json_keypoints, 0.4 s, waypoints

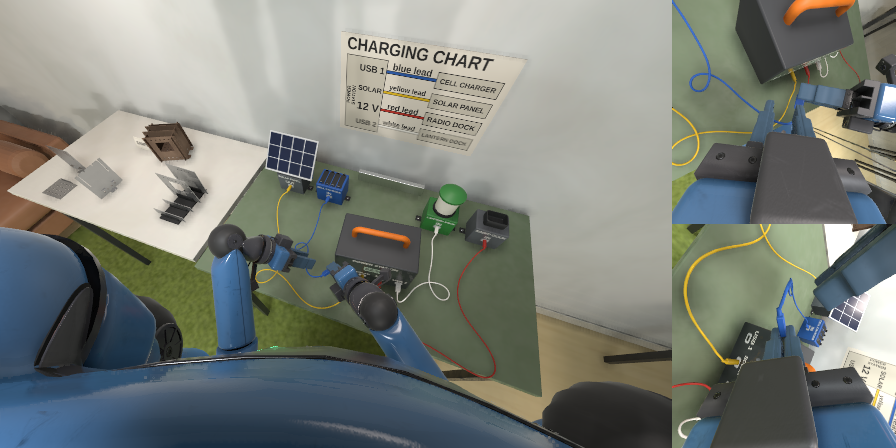R 362 64 168, 58 53 -62, 40 49 78, 8. L 362 139 201, 25 -63 -73, -60 -70 40, 28. Base. Camera 98 12 829, 53 9 -84, 17 -99 0
{"right": {"points": [292.4, 1.2, 242.7, 356.2, 57.4, 156.8, 367.3, 71.1, 178.6]}, "left": {"points": [332.0, 215.3, 289.0, 347.3, 122.5, 210.7, 376.3, 156.2, 191.4]}, "base": [0.0, 0.0, 0.000]}

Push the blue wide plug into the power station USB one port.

{"right": {"points": [278.3, -14.3, 232.5, 359.6, 46.6, 167.7, 361.5, 58.0, 184.0]}, "left": {"points": [315.4, 194.6, 263.0, 318.0, 91.8, 196.5, 351.2, 118.8, 173.7]}}
